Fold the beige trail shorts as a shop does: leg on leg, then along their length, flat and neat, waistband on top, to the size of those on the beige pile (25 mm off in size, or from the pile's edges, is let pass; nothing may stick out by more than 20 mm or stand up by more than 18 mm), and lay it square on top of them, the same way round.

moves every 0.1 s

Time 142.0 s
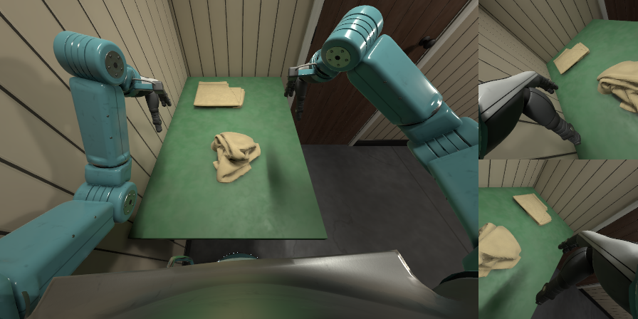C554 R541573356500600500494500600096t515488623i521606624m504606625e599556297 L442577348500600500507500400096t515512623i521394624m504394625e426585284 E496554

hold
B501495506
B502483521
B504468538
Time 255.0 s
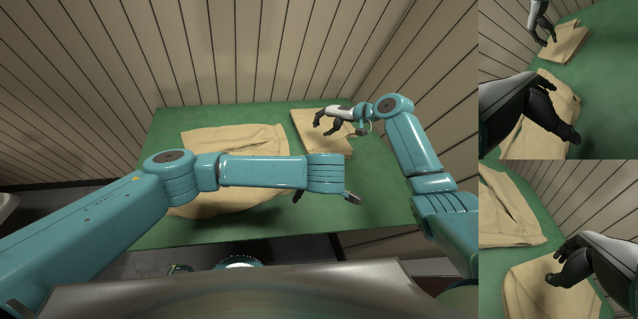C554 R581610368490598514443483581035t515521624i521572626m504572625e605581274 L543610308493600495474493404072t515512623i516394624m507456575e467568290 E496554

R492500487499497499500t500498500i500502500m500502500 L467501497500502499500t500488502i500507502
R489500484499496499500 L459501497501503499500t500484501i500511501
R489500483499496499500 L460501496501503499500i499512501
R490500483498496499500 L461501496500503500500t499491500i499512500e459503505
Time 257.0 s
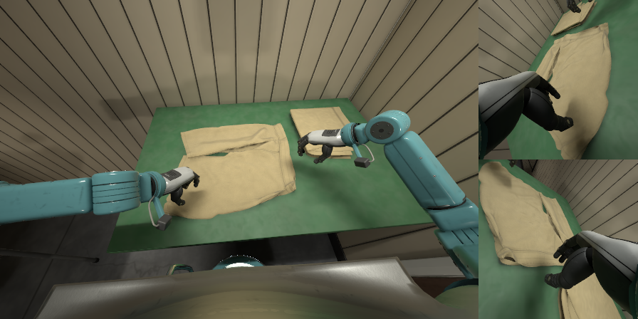C554 R560610332498600502422497563039t515520624i521574626m504574625e612584258 L459613301499600499453499412033t515486625i515421626m507456574e378559264 E496554

R490500484498496499500 L461501496500503499500
R490500484499496498500 L461500497501502499500
R490500485499497498500 L463500497501502499500
R494500490499498499500 L477501498
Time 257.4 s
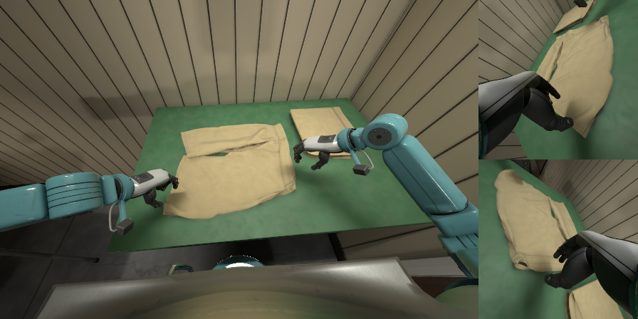C554 R556610326500600500419500559039t515520624i521574626m504574625e613584257 L443613299501600501450501414033t515486625i515421626m507456574e367549247 E496554

L492501499
hold
hold
L500500500
hold
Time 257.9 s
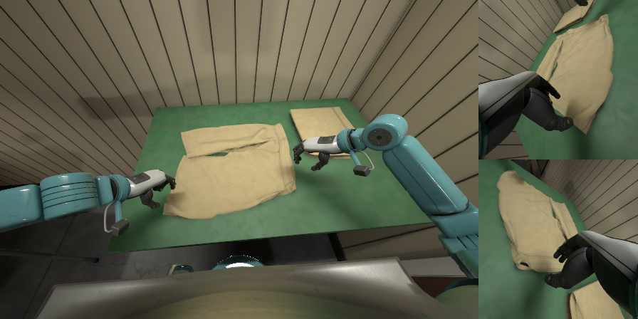C554 R556610326501600500419500558039t515520624i521574626m504574625e613584257 L442613299501600500449501414033t515486625i515421626m507456574e367548245 E496554

R497502501500501500500t500505500i500494500m500495500 L500501503t500495500i500505500
R492505501500503500500 L499503506499500501500
R488507501500505500500t500505500i500494500 L499504508498500501500t500495500i500505500
R488507501500505500500t500504500i500494500m500495500 L499505509498499501500t500495500i500506500
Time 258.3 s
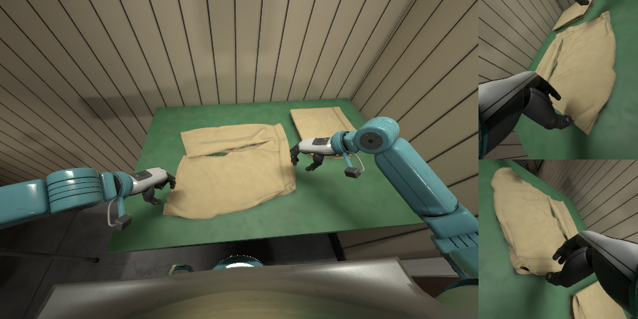C554 R552612326501600500422501562029t515525624i521568626m504569625e611585257 L442614302500600499450499414026t515481625i515426626m507456574e367549246 E496554

R489507500500505500500t500504500i500494500m500495500 L499505508t500495500i500506500
R490508500500505500500t500504500i500494500m500495500 L499506506499499501500i500506500
R490508500500505501500t500504500i500494500m500495500 L499507505t500495500i500506500
R491508500500505501500t500504500i500494500m500495500 L499507505499499501500t500495500i500506500
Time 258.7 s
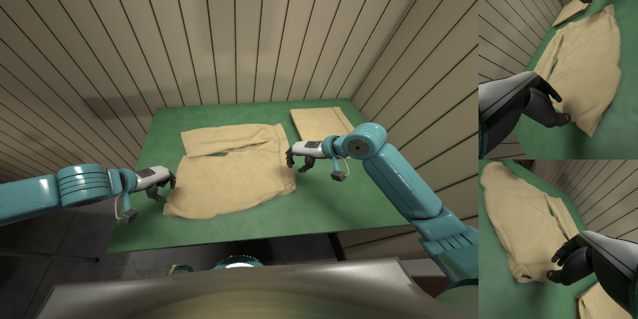C554 R548615326500600500427500568018t515529624i521561626m504563625e608589257 L442617304498600497451497413017t515476625i515433626m507456574e368551249 E496554

R492508500500505500500t500504500i500494500m500495500 L499507504498499501500t500495500i500506500
R493508500500506500500t500504500i500493500m500495500 L499507504t500495500i501506500
R494508500500506500500t500505500i500493500m500495500 L499507503499499500500t500495500i501506500
R494509500501505500500t500505500i500494499m500495500 L499508502499499500500t500495500i501506500
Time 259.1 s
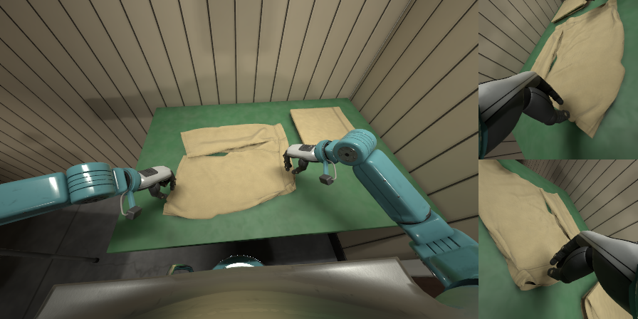C554 R545619326500600500432500574006t516534624i521553626m504557625e605592256 L441620306498600495452494412008t515470625i516440626m507456574e369552251 E496554

R495509500501505500500t500505500i500496499m500495500 L499508502498499501500t500495500i501506500e502500506
R496509499500505500500t500505500m500495500 L500508501t500494500i501506500
R497509499500505500500t499505500m500495500 L500508501499499501500t500494500i501506500
R497509499500505500500t499505500 L500509500t500494499i500505499
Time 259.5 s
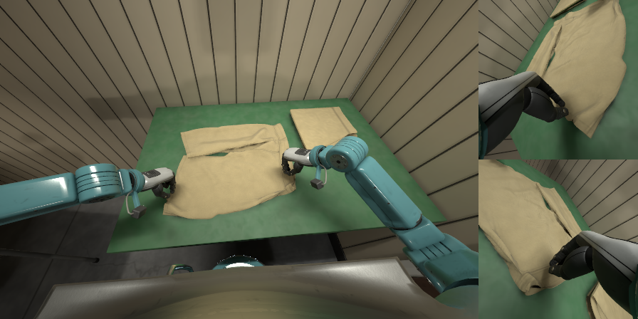C554 R544623326500600500438500579000t515539625i521551625m504551626e603594254 L441624306497600493453492412000t515464625i517446626m507456574e370553253 E496554

R498509500500505500500t500503499i500498499m500499499 L499509501499500501500t500494499
R499509500500505500500t501513495i499491497m501496498 L499509501498499501500t500495500
R500510499500504500500t503524489i498484493m501492496 L499509500i500501500
R500512498t502517493i498488495m501495498 L499511498i500501500
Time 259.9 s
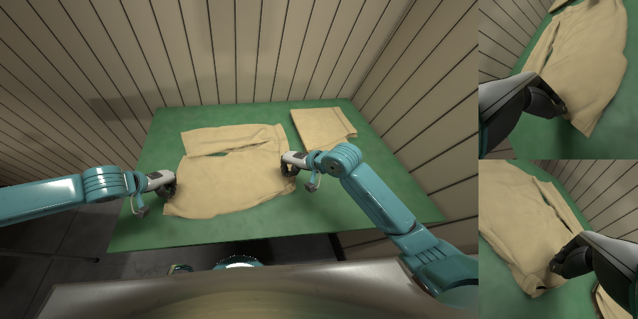C554 R543627326500600500443500582000t514543623i521550625m504548624e601596252 L441628306496599491454490412000t515460625i516447626m507456574e371555254 E496554

R501512497t501508498i499494498m500499500 L499512496t500495498i501506498m500500499
R502510495t501501499i500499499m500501500 L499510494t501485494i503516494m500500497
R504506494t501501499 L499507493t501491497i502510497
R504502493t501501499i501499499 L498503492499501501500t502479493i503518492m500500497
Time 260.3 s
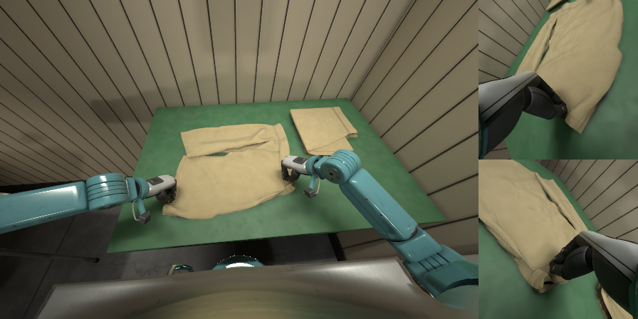C554 R544630324500600500443500582000t514540624i521549625m504549624e601597249 L440631304496599491454490412000t515461625i518451625m507456571e371556253 E496554

R504501491 L498501491t504468485i505528484m500500497
R504501489t501503499 L499500489498501501500t504464482i506531481m500500497
R505500488t502514495i499492497m500496499 L499501487498501501500m500500497
R505500487t504526488i498484492m500492496 L498500486498501501500m500500497
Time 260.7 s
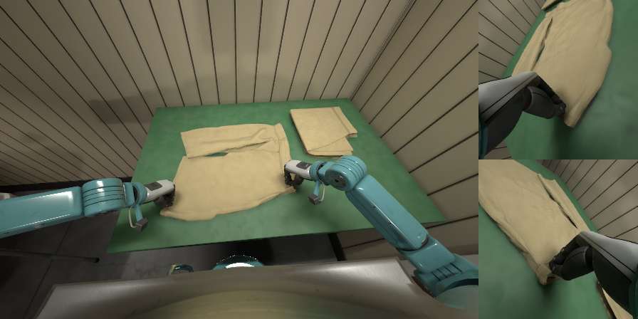C554 R546631319500600500443500582000t514541623i522547625m504548624e604595244 L439632299494599488453487413000t511458624i517452625m507456568e370556251 E496554

R506500486t505531485i497481490m501490495 L498500486t508467484m500500497
R506500485i497481490 L499500485498501501500m500500497
R506500485 L498500485m500500497
R507500485i498480490 L498500485498501501500m500499498
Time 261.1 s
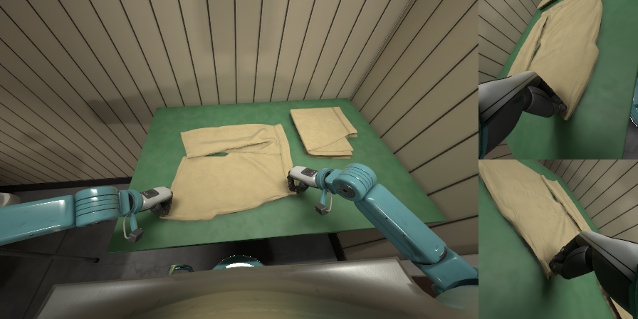C554 R549631313500600500443500582000t515544623i521548625m508549625e608593238 L439632292493599486452484414000t509449621i519464620m507456564e369555248 E496554

R507500486e506496485 L497501485i505525484m500499498
R507500487i497479489 L497500486498501501500t510478489i504516489
R507501487 L496500488
R507500489 L496500490498501501500
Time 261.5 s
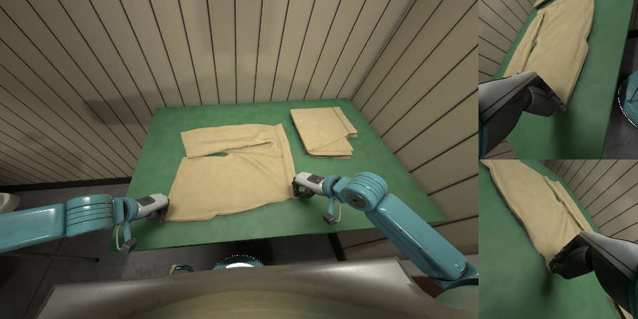C554 R552631307500600500443500582000t514543623i521548625m508549625e611591232 L437631286491598484451482415000t509447620i519464619m507454563e368553244 E496554

R507500491 L495501492
R507500493 L494500494499501501500
R507499495 L493499496499502501500
R508497496 L492496498499503500500
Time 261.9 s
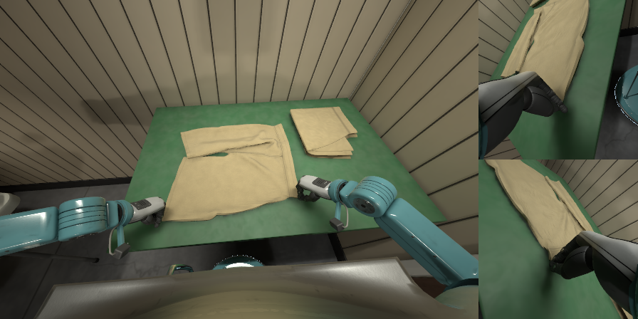C554 R555630304500600500443500582000t514543623i521548625m508549625e613588229 L434631284490598483449480416000t509447620i519464619m507454563e367551242 E496554

R508493497 L491492499499503500500
R509488498 L489488499500504500500
R509485499 L488485498500504500500
R510483500 L487483498500504500500
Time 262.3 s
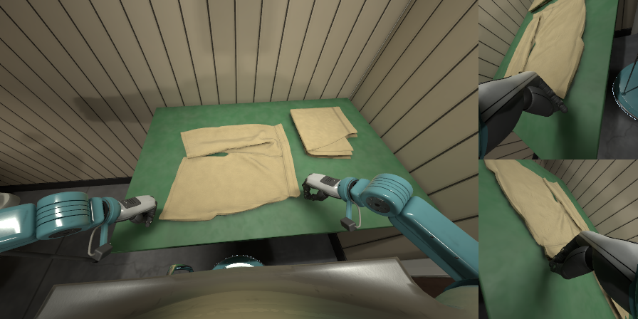C554 R558625303500600500443500582000t514543623i521548625m508549625e617583228 L429626283489598483445480419000t509447620i519465619m507454563e365546237 E496554

R508487500 L490486499500503500500
R504494500t504525487i498484491m497493495 L495493499t506510504i497484506m500501501
Rt502518492i499489494m497496497 Lt506511504i498484507m500502505
Rt501509496i500495498m497499499 Lt507492496i501503498
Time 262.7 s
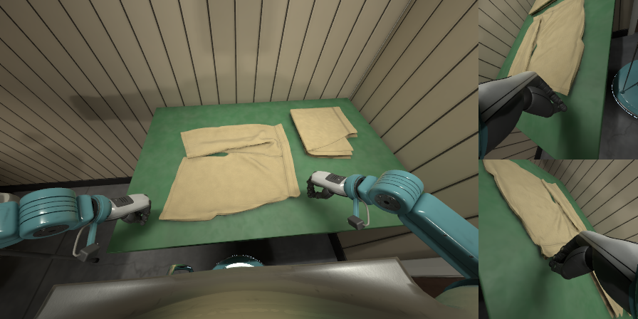C554 R560622303500600500443500582000t514545622i524547624m504549625e619580228 L427623283488598483443480420000t508450621i519459621m507456566e364543233 E496554

Rt501500499i500501500m499501500 Lt507498500i501498501m500500499
Rt500496500i498503501m499501501 Lt505500500i501495502
Lt504514505i499480506m500502508
Lt502532507i500459509m498495536
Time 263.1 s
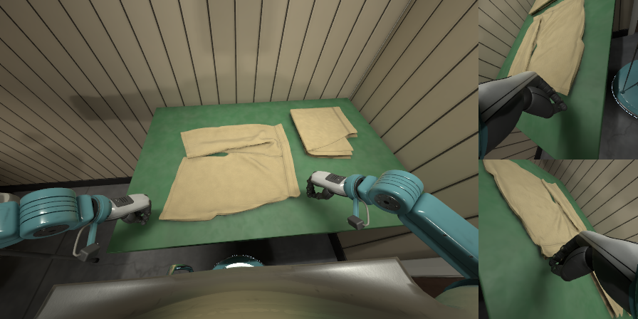C554 R560622303500600500443500582000t513542622i523550625m503551626e619580228 L427623283488598483443479420000t508453622i519455623m507457569e364543233 E496554

Lt500546506i503443505m497462558
Lt502551500i504450499m497444551
Lt504536496i503471495m498444526
Ri499500500 Lt505522496i501485496m502473505
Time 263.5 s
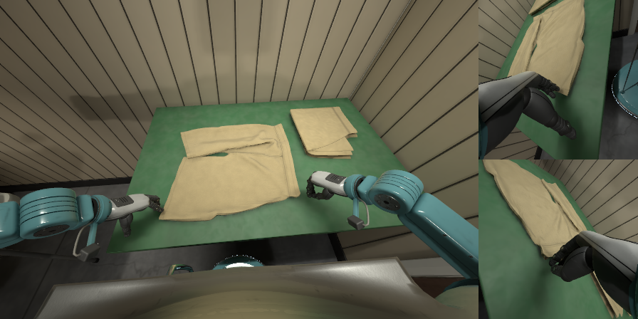C554 R560622303500600500443500582000t513542622i523550625m503551626e619580228 L427623283488598483443479420090t512506625i522399626m503403627e364543233 E496554

Rt501501500m500499499 Lm501485499
Ri499499500
Lm500494499
Rm501499500
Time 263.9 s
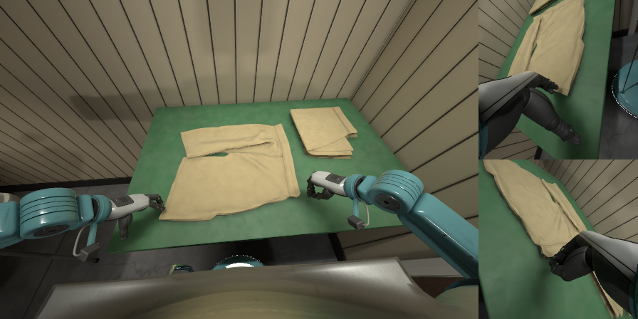C554 R560622303500600500443500582000t513542622i522550626m503550625e619580228 L427623283488598483443479420096t514512623i522394624m504394625e364543233 E496554

Lt501500500i499500500 B504499501
B516496503
B530494505
Rt502501500m500499499 B537493506
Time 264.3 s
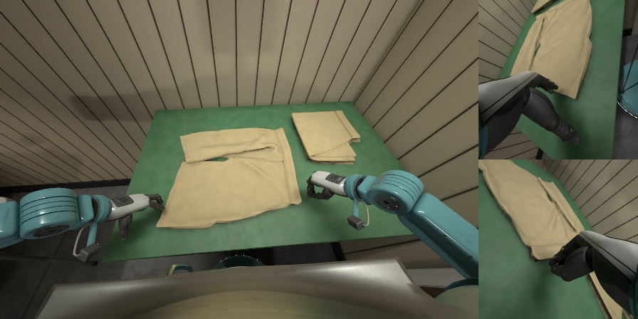C554 R560622303500600500443500582000t513542622i522550626m504550626e619580225 L427623283488598483443480420096t515512623i521394624m504394625e364543232 E496554

B534494506
B521496504
L500499498
hold
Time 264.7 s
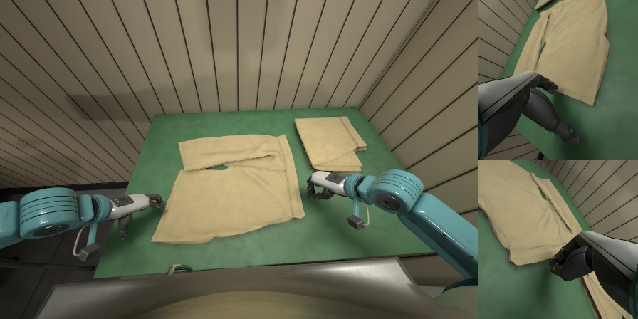C554 R560622303500600500443500582000t514542622i522550626m504550625e619580228 L427623283488598483443479420096t515512623i521394624m504394625e364543233 E496554

hold
hold
Rt501502500
hold
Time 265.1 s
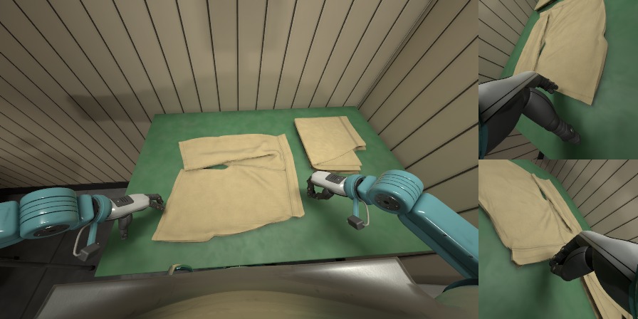C554 R560622303500600500443500582000t514542623i522550626m504550625e619580228 L427623283488598483443479420096t515512623i521394624m504394625e364543233 E496554

hold
R497496515500502500500t501499501i500501500m500501500 L503496518502495499500t500490501i500505501m500506500
R494491529500504500500t501491501i501511502m500509500 L506491536504491499500t500484501i500511501m500511500
R492490536500505500500t501482501i501518501m500516501 L507490544504489498500t500484501i500512501m500512500
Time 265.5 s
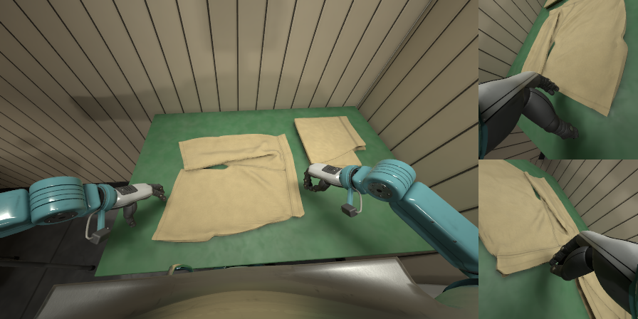C554 R558620311500600500446500584002t514538624i522555627m504555625e618583234 L429621293491599486450483415084t515501624i521402626m504401625e365545238 E496554

R492491534500505500500t501480501i500520500m500519500 L506491543504489498500t500487500i500512500m500512500
R493491533500505500500i499514499 L506491541505489498500t500487500i500512500m500512500
R494492533500505500500t501494500i498507498 L506492540505488498500t500486500i500511500m500512500
R494494533501505500500i499502499m500503500 L506494540505488499500t500486500i500512500m500512500
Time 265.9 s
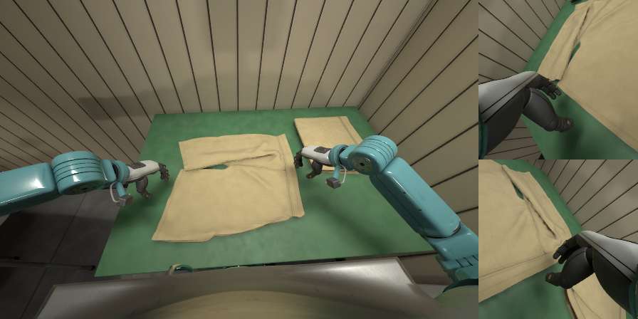C554 R555617325500600500453500588034t515522624i521572625m504571625e611588249 L432617311496599491465490407055t515485624i521416626m504416625e368549248 E496554

R493495533501506500500 L505495539505489499500t500496500i500512500m500512500
R494495532500506500500 L505495537505489498500t500498500i500510500m500511500e510506523
R495496531500505500500 L504497535505489498500t500498500i500505500m500505500
R495498531501505500500 L504498534505489498500t500498500i500503500m500503500
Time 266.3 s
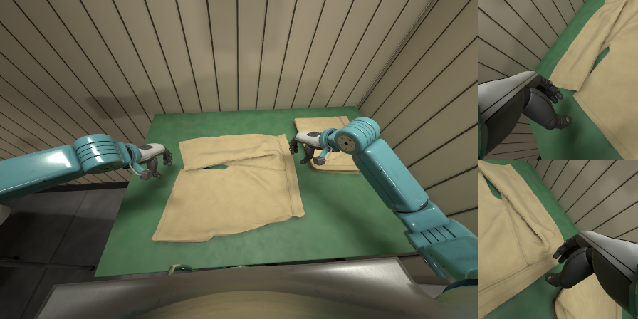C554 R553615339500600500460500592035t515522624i521572625m504572625e604590261 L434616327499600497480497402039t515481624i521427626m504427625e372553258 E496554

R495499530501505500500 L504498533505489499500t500497500
R495499530500504500500 L504500532503490499500t500497500i500504500m500502500
R496501529500504500500 L504501532501491500500t500499500i500501500m500501500
R496502529501504500500 L503502532500491500500t500499500
